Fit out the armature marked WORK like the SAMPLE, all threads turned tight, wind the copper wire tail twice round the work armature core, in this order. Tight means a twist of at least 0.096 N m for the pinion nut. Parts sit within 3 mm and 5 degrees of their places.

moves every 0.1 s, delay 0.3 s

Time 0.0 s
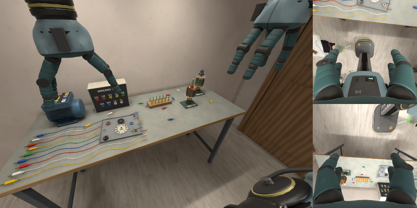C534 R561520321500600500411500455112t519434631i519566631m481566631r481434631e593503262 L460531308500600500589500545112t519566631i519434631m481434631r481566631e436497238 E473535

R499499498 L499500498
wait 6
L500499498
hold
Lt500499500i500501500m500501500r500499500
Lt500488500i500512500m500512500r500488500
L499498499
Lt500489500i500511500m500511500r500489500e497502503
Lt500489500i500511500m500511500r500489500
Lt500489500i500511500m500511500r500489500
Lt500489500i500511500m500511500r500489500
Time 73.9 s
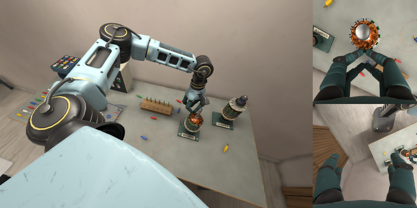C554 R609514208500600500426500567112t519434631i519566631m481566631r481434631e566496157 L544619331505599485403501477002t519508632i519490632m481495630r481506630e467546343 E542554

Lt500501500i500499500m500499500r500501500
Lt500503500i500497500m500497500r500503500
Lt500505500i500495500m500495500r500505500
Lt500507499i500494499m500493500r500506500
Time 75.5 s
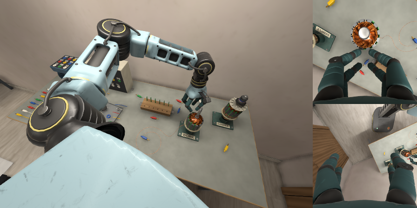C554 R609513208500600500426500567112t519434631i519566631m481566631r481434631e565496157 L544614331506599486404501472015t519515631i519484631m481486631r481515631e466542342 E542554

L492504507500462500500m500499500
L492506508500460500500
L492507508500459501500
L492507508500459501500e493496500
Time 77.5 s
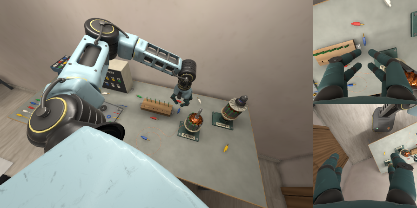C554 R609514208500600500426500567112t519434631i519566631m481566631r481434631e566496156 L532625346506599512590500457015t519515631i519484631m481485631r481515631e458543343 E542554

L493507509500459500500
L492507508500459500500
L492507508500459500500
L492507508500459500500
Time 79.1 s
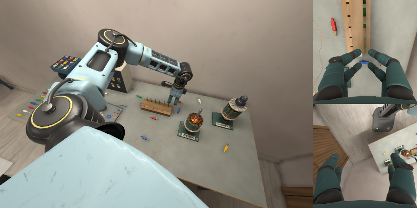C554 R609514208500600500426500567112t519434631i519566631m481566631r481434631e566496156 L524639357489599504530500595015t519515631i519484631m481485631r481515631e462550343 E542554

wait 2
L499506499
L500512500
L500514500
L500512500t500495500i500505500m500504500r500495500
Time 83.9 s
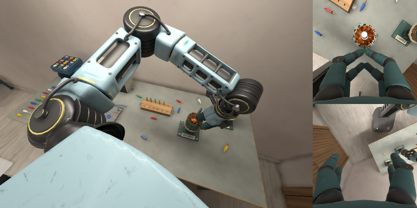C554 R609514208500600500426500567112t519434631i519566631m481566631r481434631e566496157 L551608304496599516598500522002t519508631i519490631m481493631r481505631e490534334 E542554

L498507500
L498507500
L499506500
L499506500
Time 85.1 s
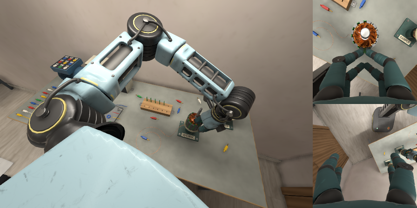C554 R609514208500600500426500567112t519434631i519566631m481566631r481434631e566496157 L551615304496599516597500522002t519508631i519490631m481493631r481505631e491538334 E542554

L498506500
L498506499
L499504499
L499502500
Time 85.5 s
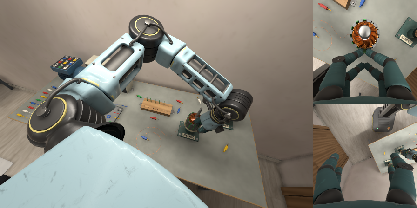C554 R609514208500600500426500567112t519434631i519566631m481566631r481434631e565496157 L551618304496599516597500522002t519508631i519490631m481493631r481505631e491539334 E542554

hold
hold
hold
Lt500496499i500506498m500505498r500495498
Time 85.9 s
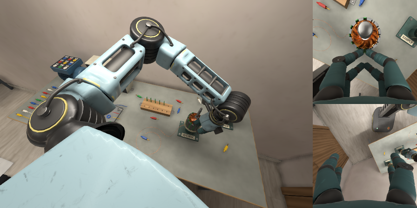C554 R609514208500600500426500567112t519434631i519566631m481566631r481434631e565496157 L551619304496599516598500522002t519508631i519490631m481493631r481505631e492540334 E542554

Lt501500500i500501500m500501500r500501500
Lt500502500i500498500m500498500r500502500
Lt500504500i500496500m500496500r500504500
Lt499506499i500494499m500493499r500508499
Lm500494500r500507500
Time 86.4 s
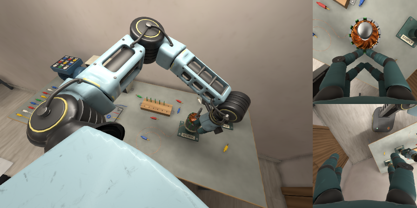C554 R609514208500600500426500567112t519434631i519566631m481566631r481434631e565496157 L551619304496599516597500522004t519509632i519489632m481493631r481506631e492540334 E542554

Li500498500r500506500
Li500499500
L498499500t501500500
L498498500m500499500
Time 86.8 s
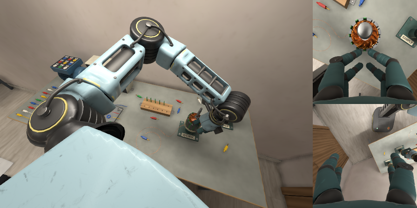C554 R609514208500600500426500567112t519434631i519566631m481566631r481434631e565496157 L551619304496599516598500522014t518515631i519485631m481487631r481513631e492540334 E542554

L498495500
L498491499
L493488497500498500500
L484485493500495500500
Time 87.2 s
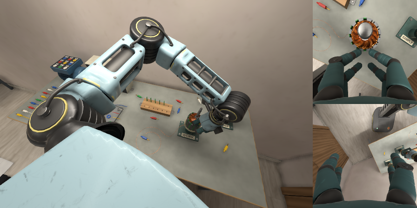C554 R609514208500600500426500567112t519434631i519566631m481566631r481434631e565496157 L550619304496599516598500522015t519516631i519485631m481486631r481515631e492540334 E542554

L470486490500490500500e485488505
L457489488499485500500e477488508
L447498494499480500500
L443507506499477500500
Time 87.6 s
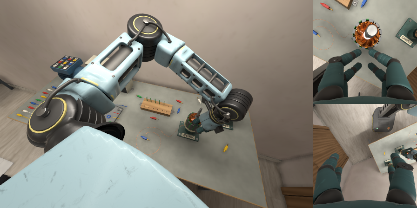C554 R609514208500600500426500567112t519434631i519566631m481566631r481434631e565496157 L548616303496599516597500525015t519516631i519485631m481485631r481515631e490538335 E542554

L445515524499475500500
L451521542499474500500
L459524556499473500500
L468526565499473500500
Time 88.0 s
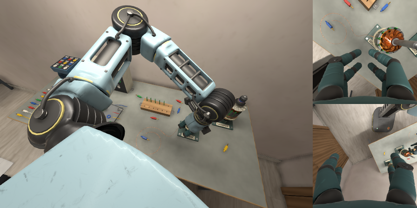C554 R609514208500600500426500567112t519434631i519566631m481566631r481434631e566496157 L532614301494599514589499545015t519515631i519485631m481485631r481515631e479535339 E542554

L478525571499473500500e459513501
L488525574500474500500e475511500
L497524575500475500500e493509500
L502524573501476500500e503511501
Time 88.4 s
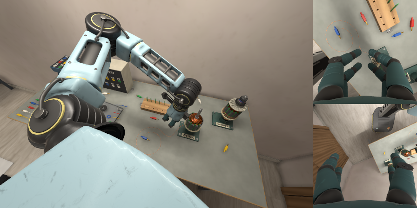C554 R609514208500600500426500567112t519434631i519566631m481566631r481434631e566496157 L518622318491599510571500571015t519515631i519485631m481485631r481515631e458540343 E542554

L504523564501479499500
L504522550501483499500
L503520534501489499500
L501516519502494499500
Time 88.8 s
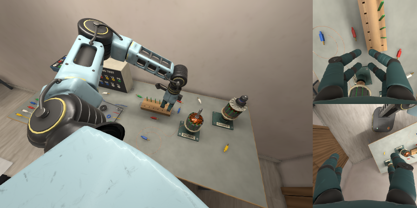C554 R609513208500600500426500567112t519434631i519566631m481566631r481434631e566496157 L516630344488599504545501589015t519515631i519485631m481485631r481515631e453543343 E542554

L500510508
L499505502501499500500
hold
hold
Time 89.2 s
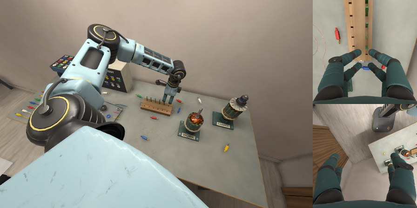C554 R609513208500600500426500567112t519434631i519566631m481566631r481434631e566496157 L517637358488599503531501595015t519515631i519485631m481485631r481515631e456547343 E542554

hold
Re497497502 L500506500
L500511500
L499514500
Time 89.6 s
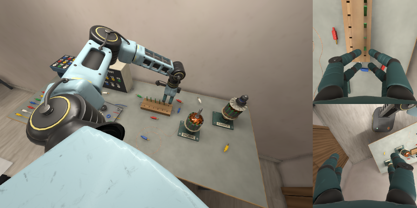C554 R609513208500600500426500567112t519434631i519566631m481566631r481434631e566496157 L517638359488599503530500595015t519515631i519485631m481485631r481515631e457548343 E542554

L499512499t499496500i500505500m500505500r500495500
L499508500
L499505499t500496500m500505500r500495500
Lt500496500i500505500m500505500r500495500
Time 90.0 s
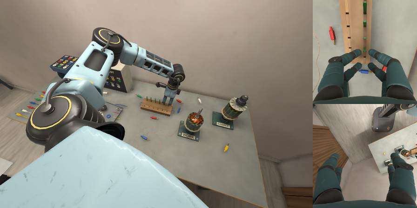C554 R609513208500600500426500567112t519434631i519566631m481566631r481434631e565495157 L517643359488599503530500595013t519515631i519485631m481486631r481514631e459550343 E542554

Lt500496500i500505500m500505500r500495500
Lt500500501i500499500m500505500r500495500
Lt500499500i500503499m500502499r500498499
L500500500t500496498i500508497m500506497r500494497
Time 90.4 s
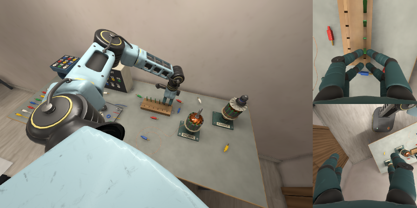C554 R609513208500600500426500567112t519434631i519566631m481566631r481434631e565495157 L517644359488599503530500595005t519511631i519490631m481491631r481509631e459550343 E542554

Lt500492496i500513494m500510494r500490494
hold
L499499499i500512495m500510496r500490496
L499496499t500493497
